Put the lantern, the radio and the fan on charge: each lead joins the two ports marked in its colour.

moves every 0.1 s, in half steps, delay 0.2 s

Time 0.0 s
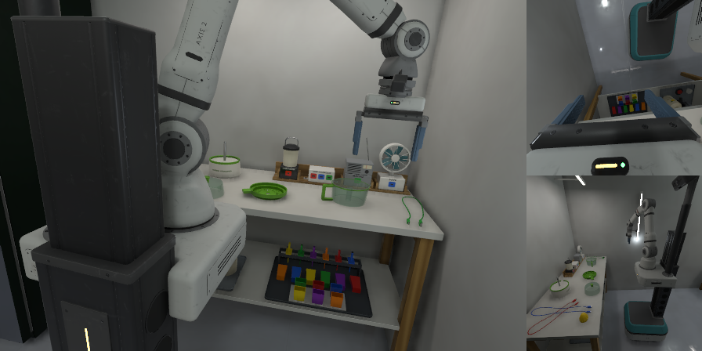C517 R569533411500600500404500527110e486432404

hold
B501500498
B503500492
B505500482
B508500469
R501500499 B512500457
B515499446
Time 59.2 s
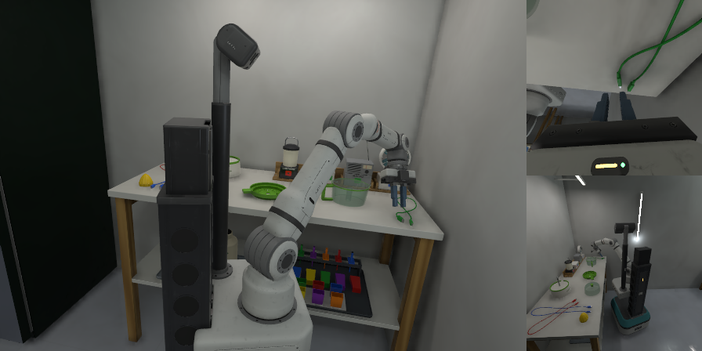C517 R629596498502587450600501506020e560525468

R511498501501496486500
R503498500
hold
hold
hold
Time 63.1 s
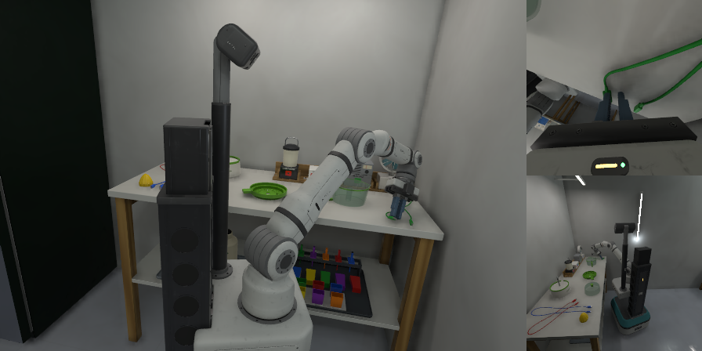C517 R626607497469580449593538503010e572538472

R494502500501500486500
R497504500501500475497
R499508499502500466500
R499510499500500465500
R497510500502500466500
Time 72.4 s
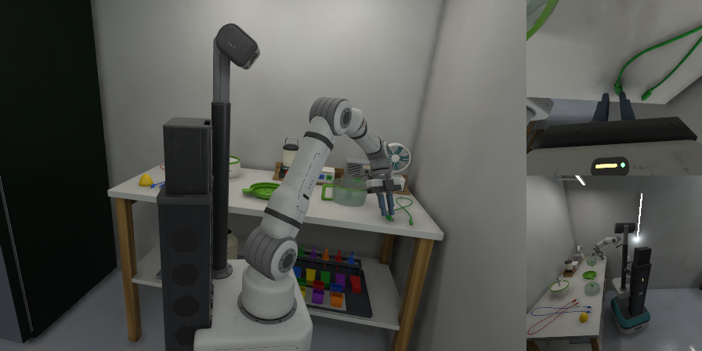C517 R619604496515589457598492516018e549517462

R507510499498500510500
R507508499
R506508500
hold
hold
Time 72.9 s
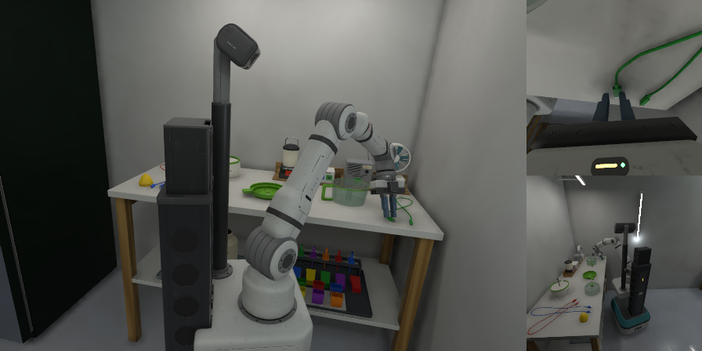C517 R621606496507589455599500516018e553520464

hold
hold
R500504500502500487500
R500502500506500473500
R497502500506500468500
R499502501506500468500
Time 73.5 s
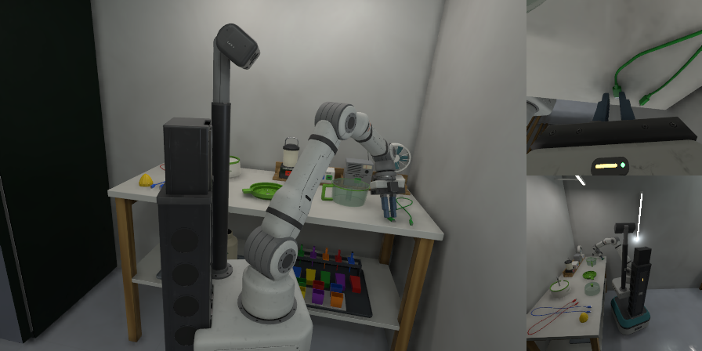C517 R621606496510589455599497516018e552519464

R500500500506500471500
R501500501505500476500
R506500503504498486500
R510500502500500494500
R513500499
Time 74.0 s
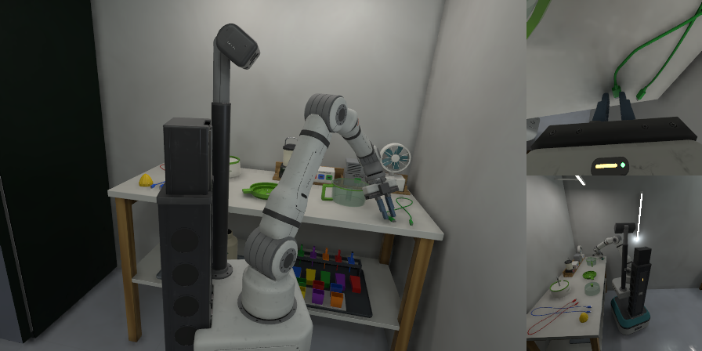C517 R621607496534585460594469515018e544514460

R511500501
R506498500
hold
R500500500
hold
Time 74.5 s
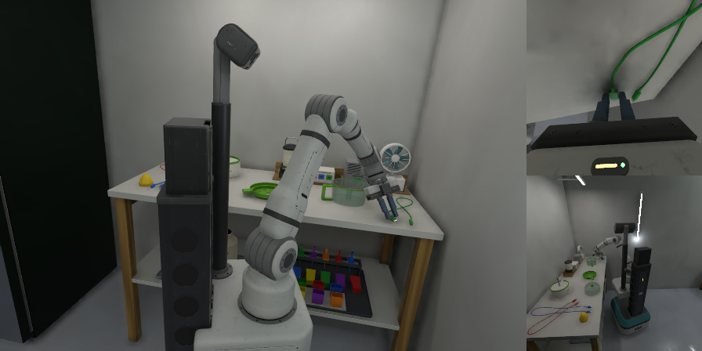C517 R624607496536584460593467515018e545515461

R500500500499498501497
R500502500492494512509
R500504500488492522500
R501506501487496528500
R500508500490498528497
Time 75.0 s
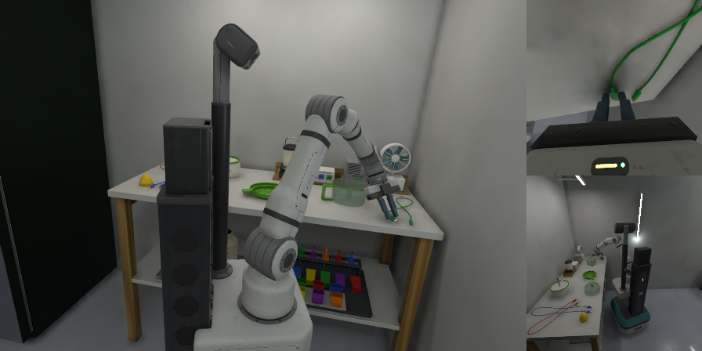C517 R624607496534584458594470517018e546515461

R500508500491500529509
R501506499493500528497
R503504500498500518500
hold
R500502500500500500496
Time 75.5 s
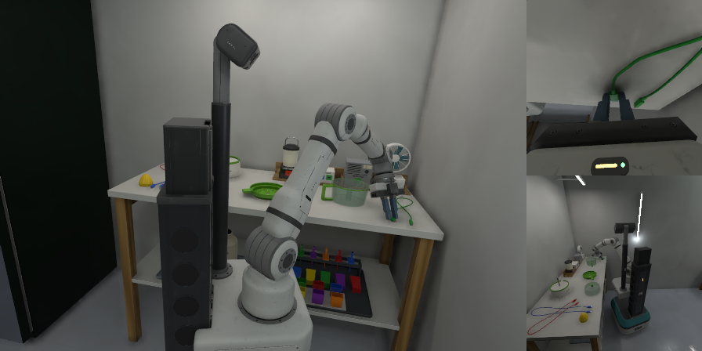C517 R624608496512586451598498521016e554521466

R500502500500500500509
R500502500500500500500
hold
R500502500
hold
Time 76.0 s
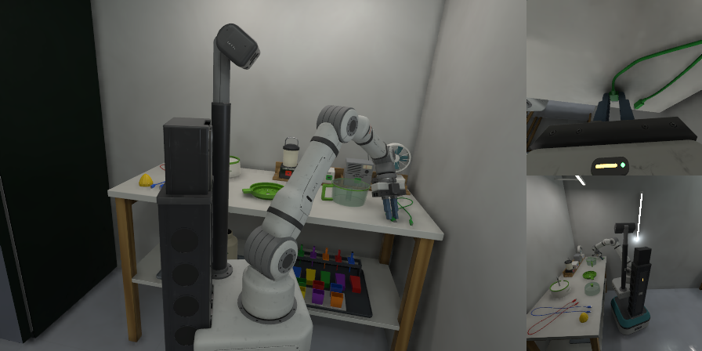C517 R624608496510587451598500521016e555522467

hold
R500500500500500500490
R500496500
R500484500
R501468501
R505440506501496499500
R513414515506494497500
R521392527509488495500
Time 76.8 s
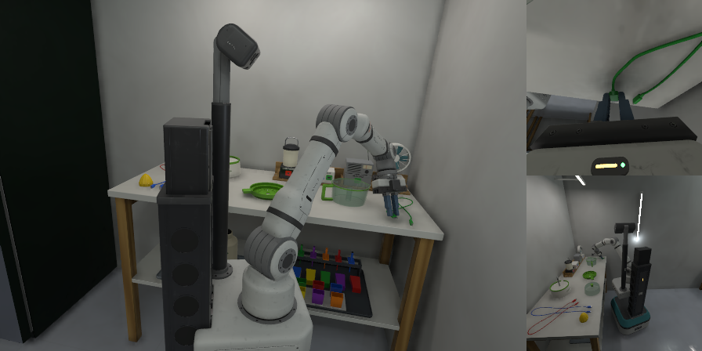C517 R624605496510587451598500521015e554522466

R531384537512482492500
R529376538513480491500
R524372532513478491500
R516372526513478491500
R509370522512478489500
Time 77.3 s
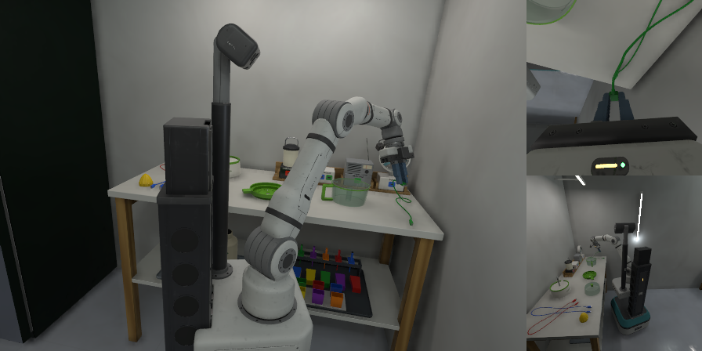C517 R631573505522590462594492534015e551518463

R502368514513478488500
R497368508512478486500
R490368501511478488500
R485370498509478486500
R476372492509476486500
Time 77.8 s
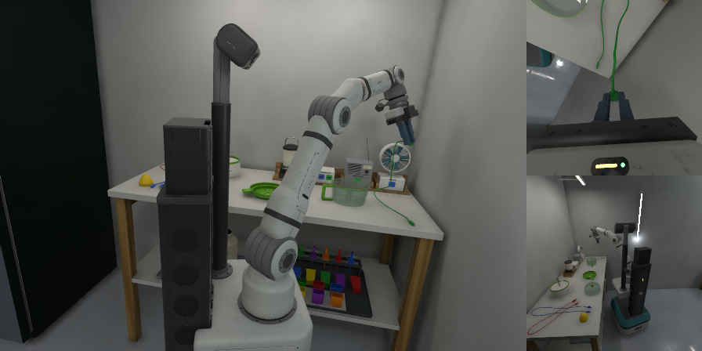C517 R632537509538590479583477551015e547516461

R466382493508472488500
R455420513502458496500
R446470538494442505500
R443524559488436511500
R444562566486434515500
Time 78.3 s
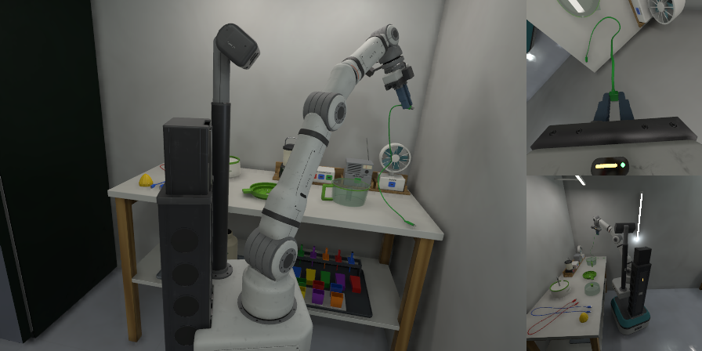C517 R623510510548588498561469573015e543513458

R447584572486434518500
R450588570488434516500
R451588565489434512500
R456588561491434508500
R457590560494432505500
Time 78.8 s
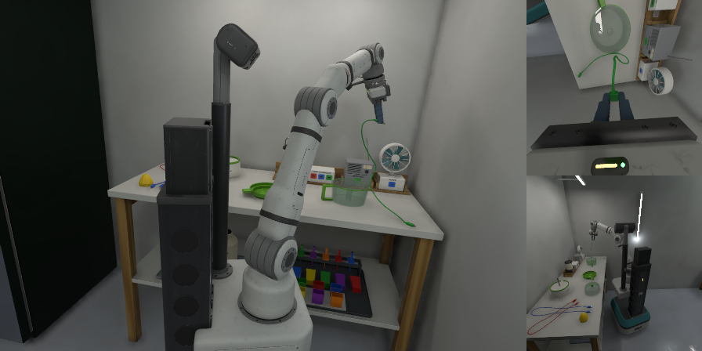C517 R609528529532594512509484598015e536510456

R457592557497430503500
R453590553499432501500
R452588551501432499500
R452582554506432495500
R453570556510432491500
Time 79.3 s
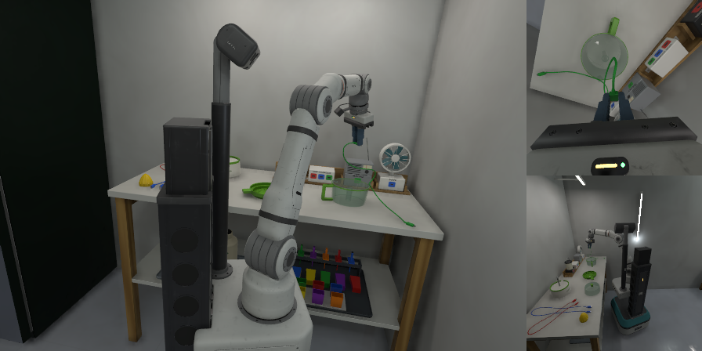C517 R597553544518596524449488585015e533509456

R456560556514434485500
R460554557517438480500
R464552562517444477500
R471554561515450478500
R484550554511468485500
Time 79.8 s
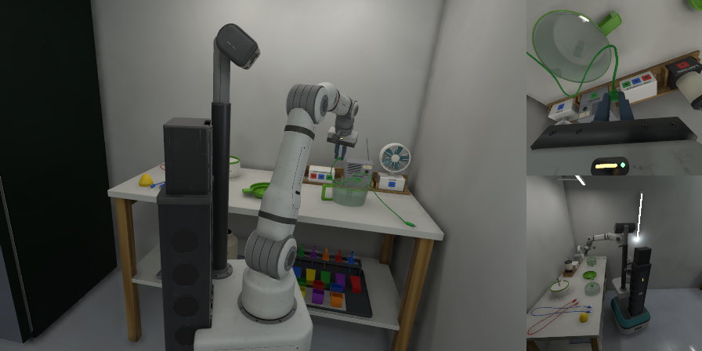C517 R585571560510590542408492539015e531509456

R495542542506486492500
R499524525
hold
hold
hold
